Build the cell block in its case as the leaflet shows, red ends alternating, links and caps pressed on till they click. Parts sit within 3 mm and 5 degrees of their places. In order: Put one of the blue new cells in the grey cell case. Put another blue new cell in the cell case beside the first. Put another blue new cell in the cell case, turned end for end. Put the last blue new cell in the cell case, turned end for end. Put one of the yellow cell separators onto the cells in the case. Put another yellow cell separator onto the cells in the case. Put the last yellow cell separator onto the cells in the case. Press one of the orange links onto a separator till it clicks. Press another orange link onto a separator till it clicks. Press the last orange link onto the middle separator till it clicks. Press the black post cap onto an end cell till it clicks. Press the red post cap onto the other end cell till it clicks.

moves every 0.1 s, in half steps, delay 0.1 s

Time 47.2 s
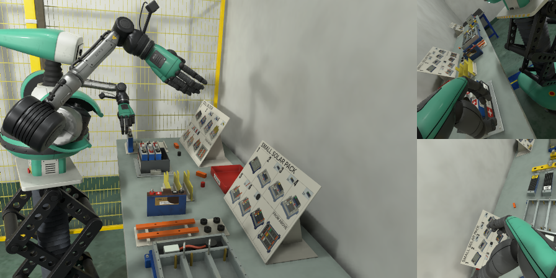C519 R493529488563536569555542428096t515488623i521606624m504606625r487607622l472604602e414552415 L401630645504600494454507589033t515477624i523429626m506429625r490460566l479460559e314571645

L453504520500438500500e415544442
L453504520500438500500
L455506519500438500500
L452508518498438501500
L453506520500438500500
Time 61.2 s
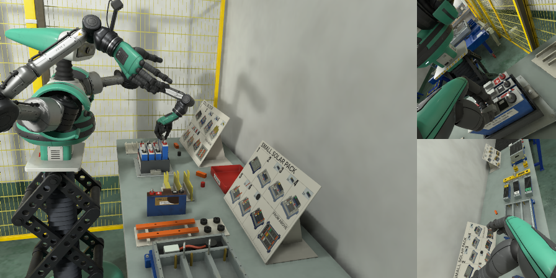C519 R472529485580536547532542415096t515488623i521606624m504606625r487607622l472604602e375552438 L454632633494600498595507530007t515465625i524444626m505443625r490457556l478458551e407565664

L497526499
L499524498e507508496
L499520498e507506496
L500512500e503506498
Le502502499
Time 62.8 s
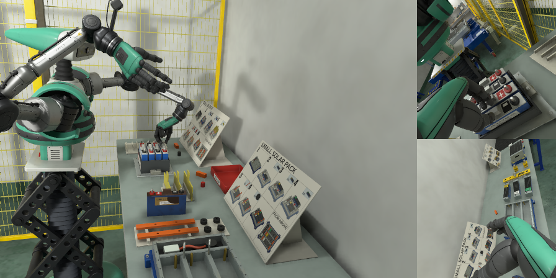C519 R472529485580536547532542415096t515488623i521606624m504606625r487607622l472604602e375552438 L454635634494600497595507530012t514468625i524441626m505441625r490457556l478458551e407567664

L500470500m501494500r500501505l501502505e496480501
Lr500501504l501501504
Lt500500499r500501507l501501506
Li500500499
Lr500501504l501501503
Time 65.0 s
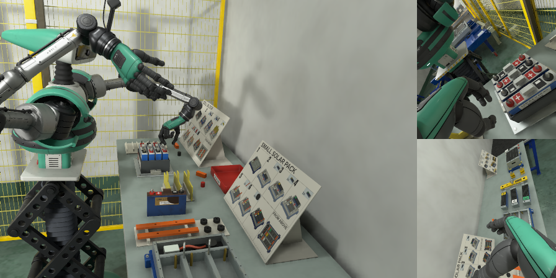C519 R477529460582536544528541413096t515488623i521606624m504606625r487607622l472604602e378552418 L465629610494600497596507525026t515473624i524433625m506433625r490460566l479461559e419564642

B506447485
B506444484
B506441483
B506439483
B506438482
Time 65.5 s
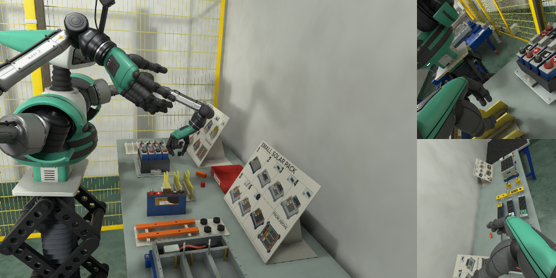C519 R482529427585536539523541412096t515488623i521606624m504606625r487607622l472604602e380552390 L478629577493600497598507520026t515473624i524433625m506433625r490460566l479461559e434564612

B506436482
B506435482
B507436482
B507436481
B506437482
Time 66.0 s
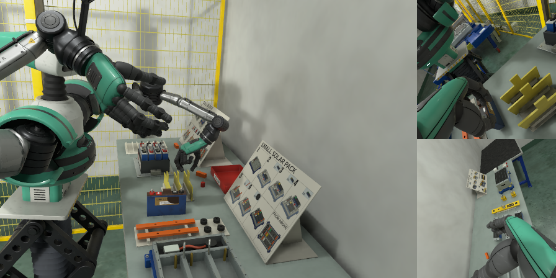C519 R485529387587536533517542411096t515488623i521606624m504606625r487607622l472604602e381552358 L491629538493600498599507513026t515473624i524433625m506433625r490460566l479461559e450564576

B506438483
B506440483
B506442483
B505445484
B505448485
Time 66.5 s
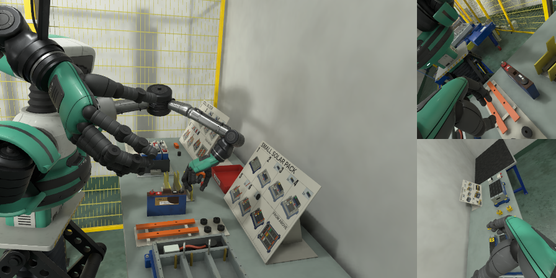C519 R485529349589536528511542410096t515488623i521606624m504606625r487607622l472604602e379552327 L501629499493600498600507507026t515473624i524433625m506433625r490460566l479461559e462564540

B505452487
B505456488
B504461489
B504465490
B503470491
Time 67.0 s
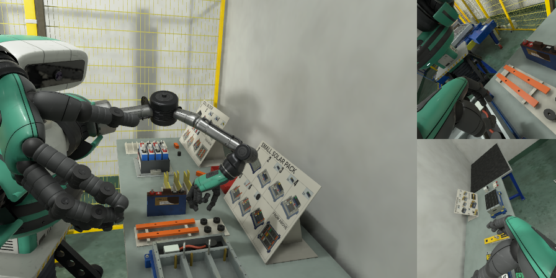C519 R484530320590536523507542409096t515488623i521606624m504606625r487607622l472604602e377552303 L507629469493600499600507502026t515473624i524433625m506433625r490460566l479461559e470564512

B503475493
B502481494
B502486496
B501492498
hold
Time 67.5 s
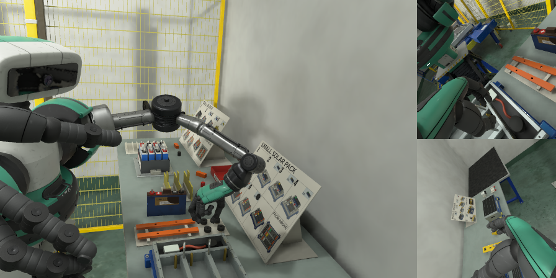C519 R482530306591536521505542409096t515488623i521606624m504606625r487607622l472604602e375552292 L510629454493600499600507500026t515473624i524433625m506433625r490460566l479461559e474564498

hold
L493492522497484499500
L485484539494466499500
L479484555492450498500
L473488564492442498500e432498589
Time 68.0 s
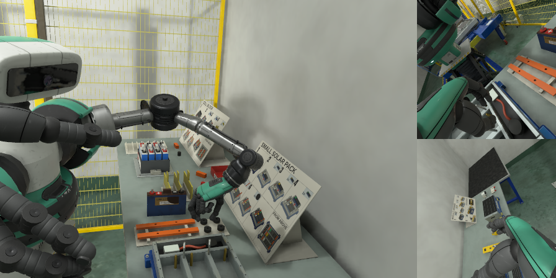C519 R483529306591536521505542409096t515488623i521606624m504606625r487607622l472604602e376552291 L509628457494600497599506511026t515473624i524433625m506433625r490460566l479461559e471564503

L472490570491438497500e417500592
L471492571491436497500e410506588
L471496571492436496500e400516580
L472496570491438494500e392520573
L473496567493438493500
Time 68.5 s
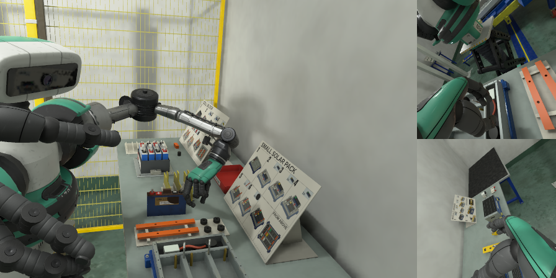C519 R482529306591536521505541409096t515488623i521606624m504606625r487607622l472604602e376553291 L502626475502599488578506562026t515473624i524433625m506433625r490460566l479461559e448565526

L471498568494438494500
L471498568494438492500
L471500568496438491500
L472498565499438491500
L472500565499438491500
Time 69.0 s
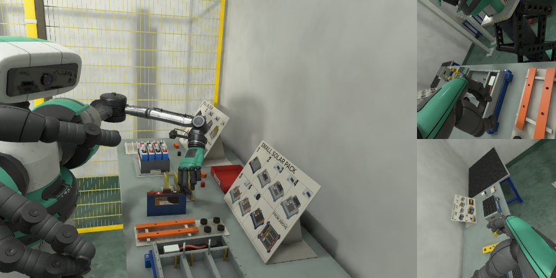C519 R482529306591536521505542409096t515488623i521606624m504606625r487607622l472604602e376552291 L495625493517598488532506594026t515473624i524433625m506433625r490460566l479461559e417573538

L472500565499438491500e387544490
L472502565500438490500
L472502562503438491500
L473502564504438492500
L473502564504438492500
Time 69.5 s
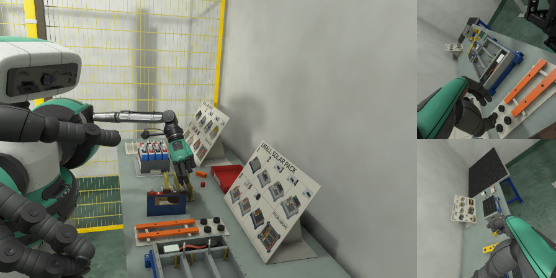C519 R482529306591536521505541409096t515488623i521606624m504606625r487607622l472604602e376552291 L488626510529596502476505597026t515473624i524433625m506433625r490460566l479461559e388583535

L475504563504436492500
L475504563506436491500e430510461
L475504563507438493500
L475506563508438494500
L477508562508438494500e459488472
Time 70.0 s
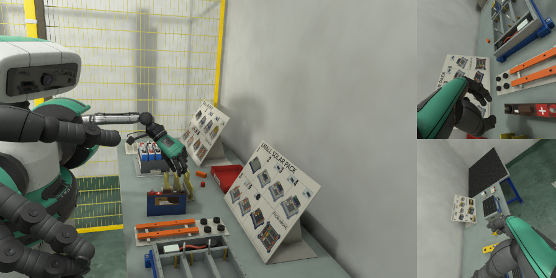C519 R482529306591536521505542409096t515488623i521606624m504606625r487607622l472604602e376552291 L481627528528593524427505568026t515473624i524433625m506433625r490460566l479461559e369585525

L477508562509438496500e470492477
Re498500501 L478510563511438498500e481498486
L479512562511438498500e493510490
L480514564509438499500e503518498
L480520564508438502500e513528505
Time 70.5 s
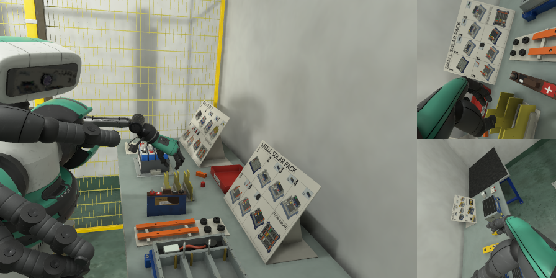C519 R482529306591536521505542409096t515488623i521606624m504606625r487607622l472604602e375552291 L474629546512589543402504517026t515473624i524433625m506433625r490460566l479461559e362584520

L483524560508444502500
L488534542508460502500
L494536523506476501500
L497526509502488503500
L499510503501496502500
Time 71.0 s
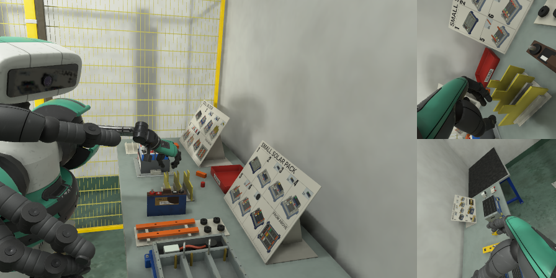C519 R482529306591536521505541409096t515488623i521606624m504606625r487607622l472604602e376553291 L469636558492587549403504476026t515473624i524433625m506433625r490460566l479461559e365589522

hold
hold
L501510497t500499500i500501500m500502500
L501522494t500497500i500504500m500504500
L501528494m500504500
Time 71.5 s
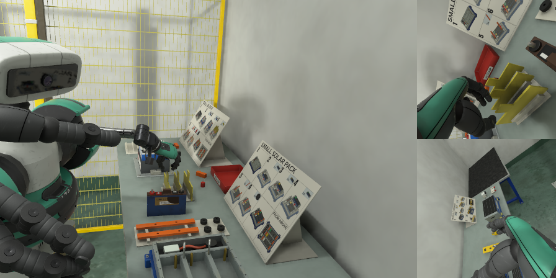C519 R482529306591536521505542409096t515488623i521606624m504606625r487607622l472604602e376552291 L469638559490586550403504474025t515473624i524433625m506433625r490460566l479461559e366589522

L501526497t500497500i500504500m500505500
L499520498t500497500i500504500m500504500e504484507
L499512498i500504500m500505500
Lt500497500i500504500m500505500
L502502499t500497500i500504500m500505500
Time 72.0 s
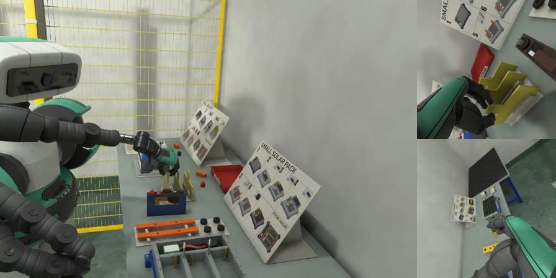C519 R482529306591536521505542409096t515488623i521606624m504606625r487607622l472604602e376552291 L469644558490586550403504474014t515469624i524439625m506441625r490460566l479461559e367588523

Lt500497500i500504500m500505500
Lt500497500i500504500m500505500
Lt500497500i500504500m500504500
Lt500497500i500505500
Lt499500500i500501500m500501499
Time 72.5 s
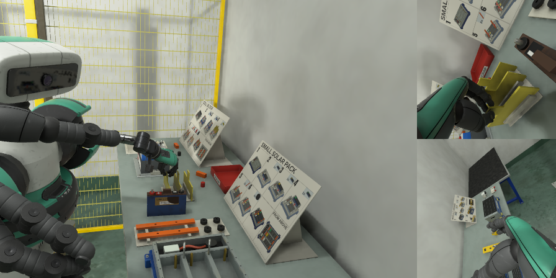C519 R482529306591536521505542409096t515488623i521606624m504606625r487607622l472604602e376552291 L469645558490586550403504474003t515465624i524445625m506448626r490460566l479461559e367588523

Lt500493498i499502499m500504498r500500499l500500499
L500494500t501486495i498504497m500507496r500500497l501500497
L498468501t502483494i498507497m499509496
L498436501m499509495r500500497l501499497
L498406504501500502500m499510495r500500497e496482501
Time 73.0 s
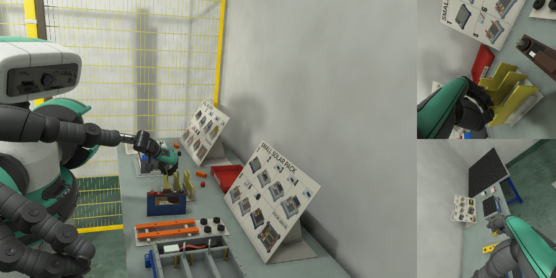C519 R482529306591536521505541409096t515488623i521606624m504606625r487607622l472604602e376552291 L469642558490586550403504474000t515463624i523448624m507449625r490460563l479461557e366587523

L493390512t501484494i499507497l500500498e494486499
L481396540r500500497l500500498e491494494
L467412568m498508496l500500498e487492492
L456436592e487492492
L451452603r500499498l500499498e491496494
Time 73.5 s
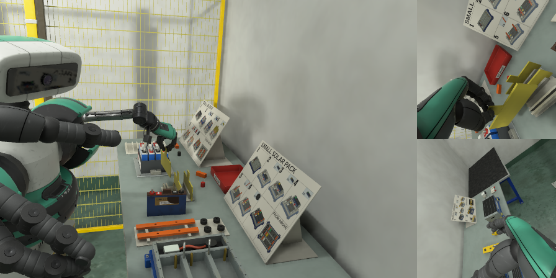C519 R482529306591536521505542409096t515488623i521606624m504606625r487607622l472604602e376552291 L466617566490586550403503474000t516463624i523448625m507449625r490460559l479460554e364584522

L449464607e496496498
L448476608e501498502
L446482609r500499498l500499499e506500506
L447486611e515502512
L445492612
